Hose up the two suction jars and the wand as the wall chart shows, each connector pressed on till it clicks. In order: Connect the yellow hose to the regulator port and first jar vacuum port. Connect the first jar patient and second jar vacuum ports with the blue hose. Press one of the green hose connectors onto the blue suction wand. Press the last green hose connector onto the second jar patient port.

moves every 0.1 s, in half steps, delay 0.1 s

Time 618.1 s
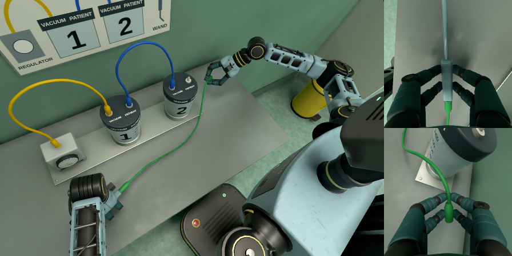C561 R541671406431572489439451562002t518492631i519510631m481514631r481489630e652633389 L456690280499600499421500562012t519512629i519484630m481485630r481514630e484619210

R490430472480536562500 L493510514502492501500
R490436472481536555500 L492510512
R490444475483534547500 L492510512500494500500e488498519
R489452477484530541500 L493510510e489496517
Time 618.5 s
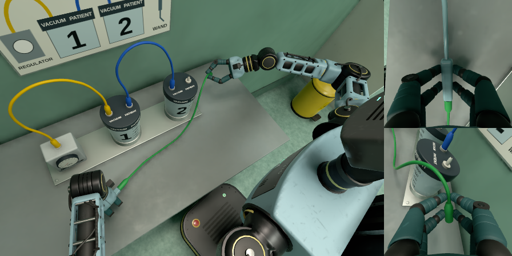C561 R539660402410545499471443577002t518492631i519510631m481514631r481489630e663630385 L455692283499600500419500559012t519512629i519484630m481485630r481514630e482620213

R487456473484526537500 L493508510500494500500
R483458467481526537500 L494508508
R481456468480530539500 L494508508502494501500
R480454474479538541500 L494510508502494501500
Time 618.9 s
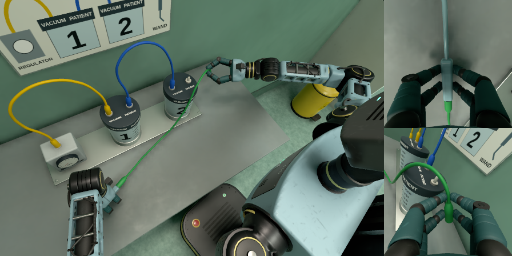C561 R536652398404526511495447585002t518492631i519510631m481514631r481489630e665632383 L454694284500600499417500556012t519512629i519484630m481485630r481514630e481619215

R480452481476548542500 L493512510502494501500
R479454485472554542500e415696389 L491514509500494500500
R476458485468558540500 L491514509500494500500
R471464483467558537500 L491514509500494500500
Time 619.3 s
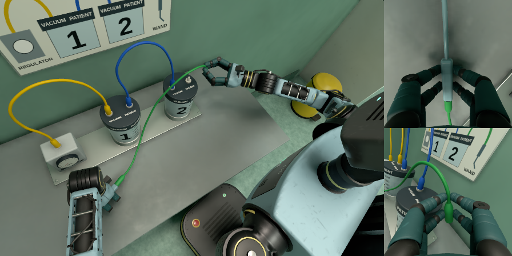C561 R532645394405507529525461589002t518492631i519510631m481514631r481489630e659659372 L452696286499600500415499553012t519512629i519484630m481485630r481514630e480620217

R464470479467558535500 L492514507500492500500
R456476475467556530500 L493512505
R450484474468552524500e334548350 L494512504500492500500
R448490474473540518500 L496510503
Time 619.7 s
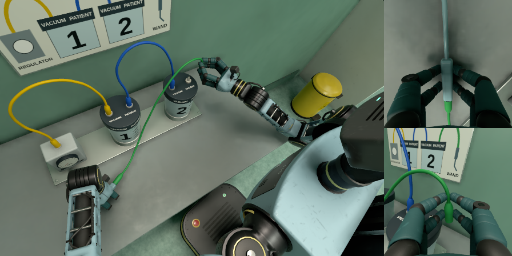C561 R527640392418497558558484580002t518492631i519510631m481514631r481489630e635682347 L450698287500600500413500550012t519512629i519484630m481485630r481514630e479620220

R451496477480528512500 L499508502
R463500484 L501506503502498501500
L504502502
Lt499462470i500551445r500450444
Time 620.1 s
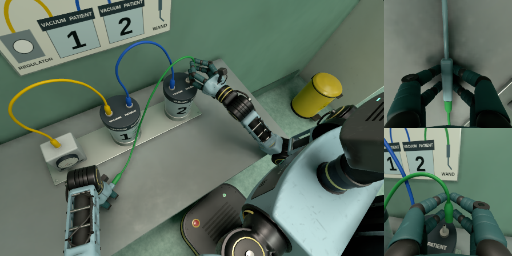C561 R519639389431500572572499569002t518492631i519510631m481514631r481489630e617684331 L450700288500600500412500548012t519512629i519484630m481485630r481514630e479621221

R499498497 L503498499500500500500
hold
hold
hold
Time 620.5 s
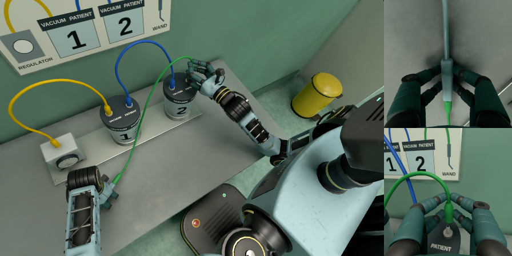C561 R518639388432500573573500568002t518492631i519510631m481514631r481489630e615684330 L450700288500600500412500548012t518512629i519484630m481485630r481513630e479621221

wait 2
R502504501497500501500
R500508500495500502500
R500512500493500501500
R501514498495500502500
